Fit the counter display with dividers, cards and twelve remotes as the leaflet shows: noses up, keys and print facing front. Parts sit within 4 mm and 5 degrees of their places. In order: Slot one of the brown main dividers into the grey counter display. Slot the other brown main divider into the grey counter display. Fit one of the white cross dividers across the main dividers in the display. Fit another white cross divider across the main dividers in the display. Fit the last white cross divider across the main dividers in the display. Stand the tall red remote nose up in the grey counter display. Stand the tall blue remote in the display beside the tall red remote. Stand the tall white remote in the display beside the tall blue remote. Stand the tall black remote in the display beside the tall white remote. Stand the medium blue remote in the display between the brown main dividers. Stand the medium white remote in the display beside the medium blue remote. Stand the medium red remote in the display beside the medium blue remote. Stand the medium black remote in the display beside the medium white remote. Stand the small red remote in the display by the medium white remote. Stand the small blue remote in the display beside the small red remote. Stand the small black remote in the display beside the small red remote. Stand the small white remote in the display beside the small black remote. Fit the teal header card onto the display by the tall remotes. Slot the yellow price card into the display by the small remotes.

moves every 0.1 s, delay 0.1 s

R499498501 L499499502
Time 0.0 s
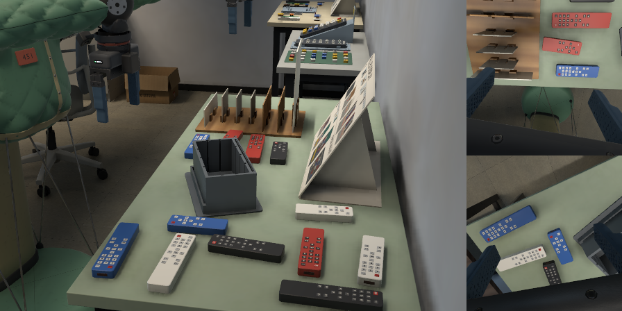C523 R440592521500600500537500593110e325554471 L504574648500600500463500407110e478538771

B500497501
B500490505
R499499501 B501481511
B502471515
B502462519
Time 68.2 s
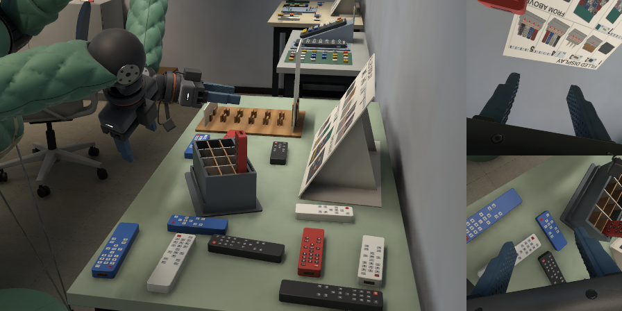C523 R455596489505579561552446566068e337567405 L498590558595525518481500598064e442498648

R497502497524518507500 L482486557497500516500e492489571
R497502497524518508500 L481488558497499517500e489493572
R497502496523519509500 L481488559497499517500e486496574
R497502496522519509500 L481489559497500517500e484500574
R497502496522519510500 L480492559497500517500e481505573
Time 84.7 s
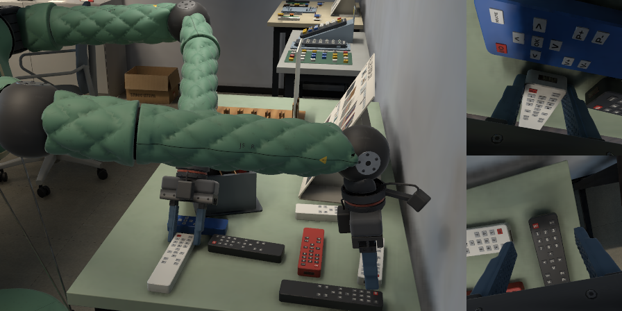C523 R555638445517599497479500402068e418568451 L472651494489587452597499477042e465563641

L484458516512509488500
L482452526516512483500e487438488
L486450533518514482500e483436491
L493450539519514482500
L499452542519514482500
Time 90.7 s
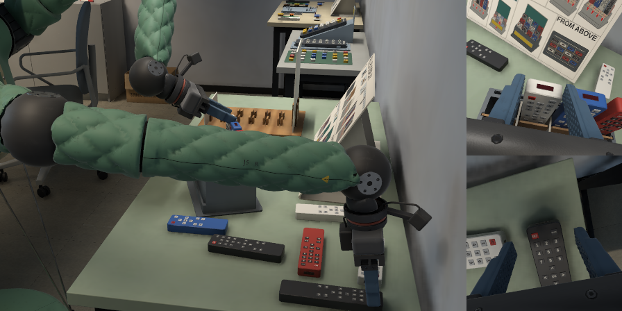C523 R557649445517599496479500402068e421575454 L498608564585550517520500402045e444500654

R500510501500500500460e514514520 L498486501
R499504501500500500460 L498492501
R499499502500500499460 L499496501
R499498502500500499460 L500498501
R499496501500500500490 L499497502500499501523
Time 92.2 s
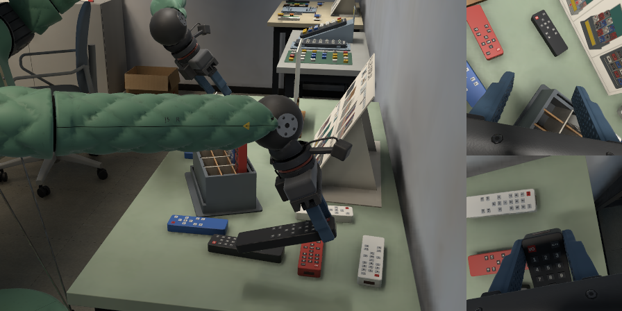C523 R535620463550587497486505401042e384558423 L489607601548586517563480425068e439510710

R466464543501496485500 L485522551483483517500e487540562
R466464546501496485500 L485524551483482517500e482542563
R466466549500497485500 L485527549483482517500e478544561
R468466550500497485500 L486528546483483517500e476545555
R468468551500496484500 L486532543483483517500e475546550
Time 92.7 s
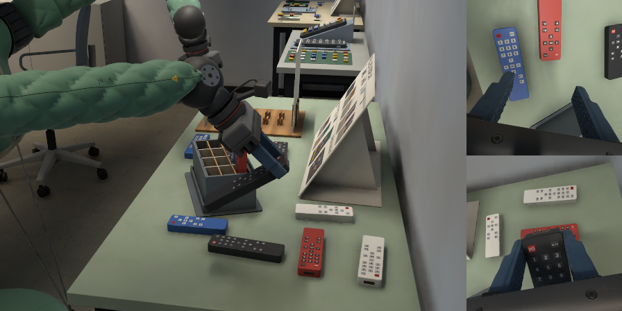C523 R516602487572569501494507400042e370557416 L481621628516599498588485456068e426532746

R469470552500496484500 L488532536485484515500e478542539
R470472553500497485500 L491530525487487512500e484535527
R472474553500497485500 L494524512491491509500
R472474555500496484500 L496516503494494506500
R473476555500496484500 L498506499
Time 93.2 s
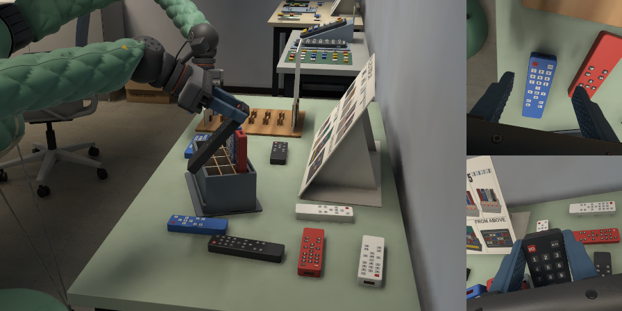C523 R500586516589545505502507400042e371558416 L476637642496597476598500481068e417548760

R474477557500497484500
R475479559500497485500e537503520
R477482562500497484500e543503524
R480485563500497484500
R486491563500496484500
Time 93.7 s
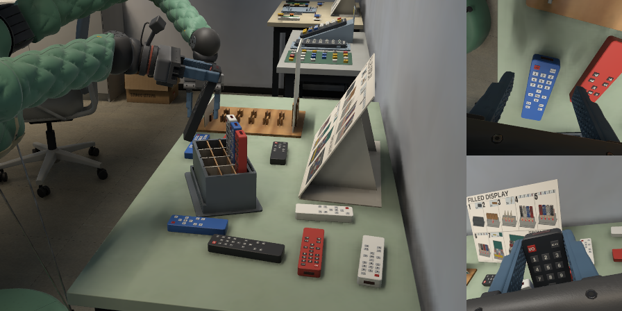C523 R488576548598517511510505401042e390560427 L476638642495597475598500482068e417548760

R492498564500496484500e557518543
R503509556501497485500e552522541
R517521541501497486500
R524526523500497487500
R522522507500498490500 L498498499
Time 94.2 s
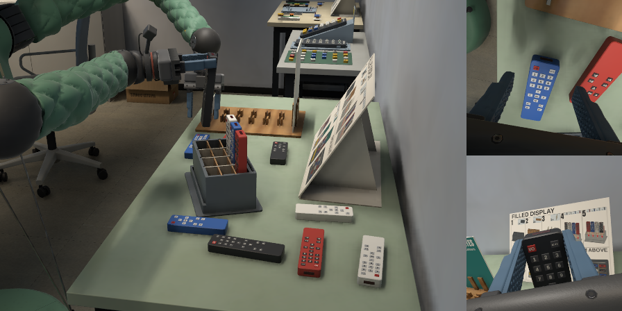C523 R491581577598490517517502401042e414572446 L476638642495597475598500482068e417548760

R514514499500499494500
R506506498
R500500499
hold
hold
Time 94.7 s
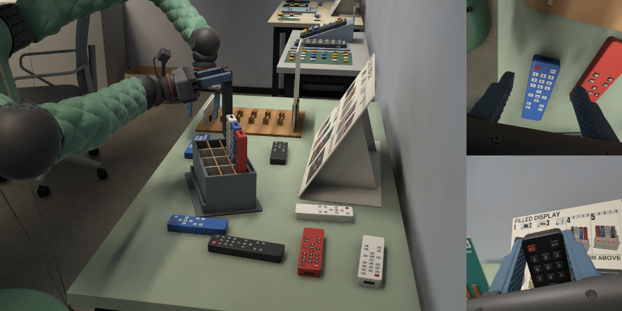C523 R496586578597483518518500402042e415577447 L476638642495597475598500482068e417548761

hold
L499498498
R499499497 L499498497
R500499496 L499499497
L499499498
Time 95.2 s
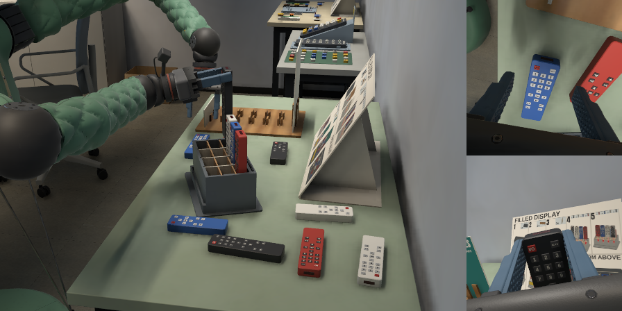C523 R496587577597483518518500402042e414577446 L476638642495597475598500482068e417548760

hold
hold
R498502500
R498507501499499500500 L499498499
R499512500e502505503
R499516499
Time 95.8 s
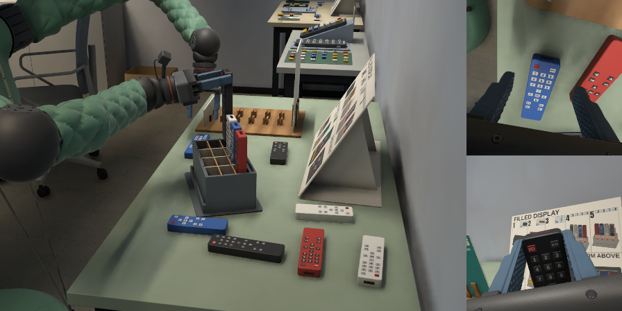C523 R496589577597483519519499402042e414578446 L476638641495597475598500482068e418548760

R498521501499500499500
R498526502498500499500
R499528501498500499500
R499528499e503516506
R498524498
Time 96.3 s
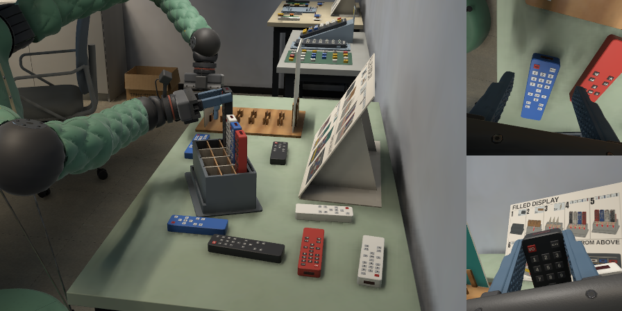C523 R496603578597483519519497402042e415586448 L476638641495597475598500482068e418548760

R498519498
R498515498501500501500
R499510498502500501500
R500505498502500500500
R499502498501500500510
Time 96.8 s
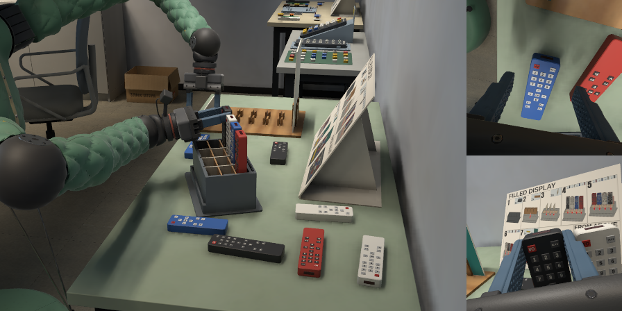C523 R496612577597483519519499402042e415591448 L476638641495597475598500482068e418548760

R499500499500500500503
hold
hold
hold
hold
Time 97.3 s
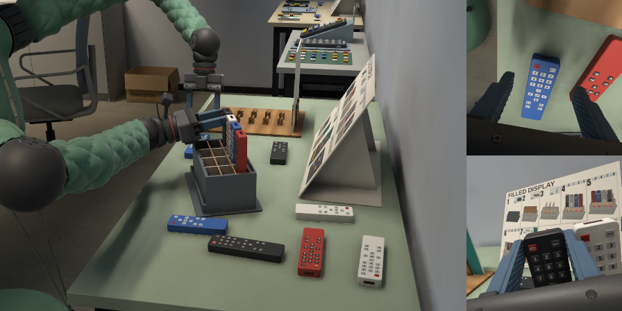C523 R496613577597483519519499402045e415591448 L476638641495597475598500482068e418548760

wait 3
R498498500
hold
R498499500
hold
hold
R499490499 L498514496
R499483499 L497529492
R499481499e502490501 L497531491e518509486
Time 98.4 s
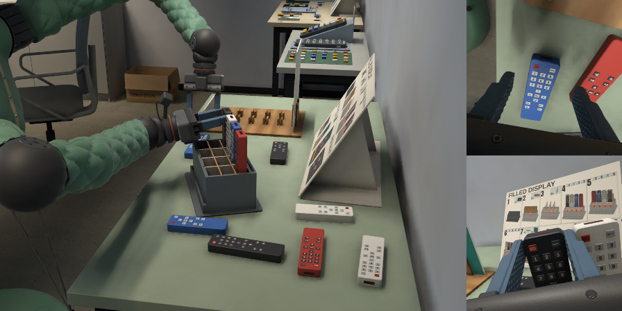C523 R496610577597483519519499402045e415590448 L476642640495597475598500482068e420550758

R499482500e502491501 L498524493
R499483499e502491502 L498517495
R498487499 L498511496500500499460
R498492499 L499505497500500499460
L499501499500500500460
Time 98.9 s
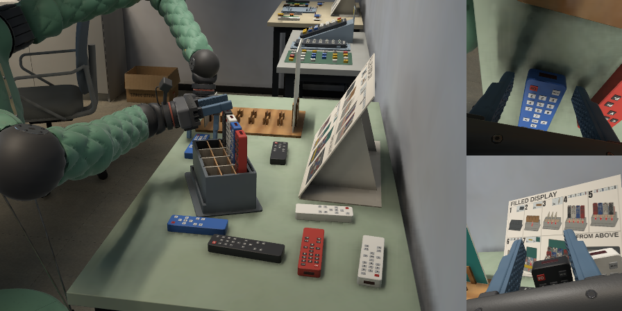C523 R496603578597483519519499402045e415585447 L475653637496597475598500482053e424552755

L499499499500500500460
R500497498501501500523 L499496499500500500490
R503490493504504503500 L497486500501500499490
R508484484507507506500 L494473499501502496490
R517482467512511511500 L487460494504508488500e494480500
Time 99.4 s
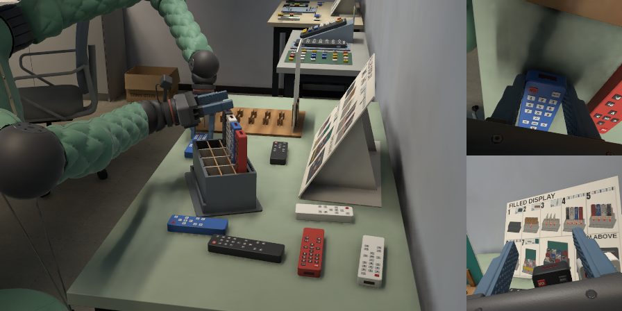C523 R498600575598485515515503401068e415584447 L475650638497597476598499481042e422550757

R526486452515515514500 L481452487508513480500e496471496
R531490443517517516500 L482448476510515477500e505465484
R532497441518518517500 L488450467511516477500e515462471
R533502441518518517500 L495453461513516477500e523458458
R533504441519518517500 L498454458514515477500e525453448
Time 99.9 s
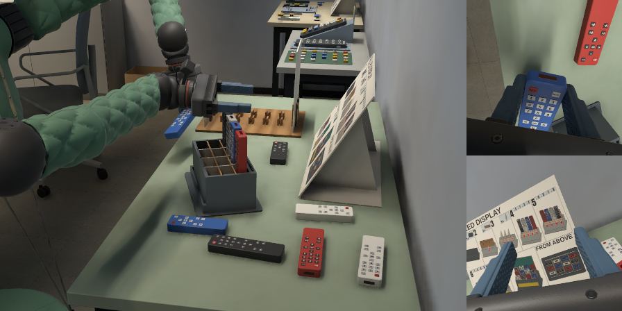C523 R513596548598513485482532407068e408581440 L468625626529595488583468455042e425530746

R530505442518518517500 L501457455515514478500
R529507443518518517500 L503458453517514478500
R529509444518518516500 L505460451518513479500e522453423
R530510444518519517500 L508461448519513479500e520459419
R529511445518518517500 L511465447520512480500e523479423
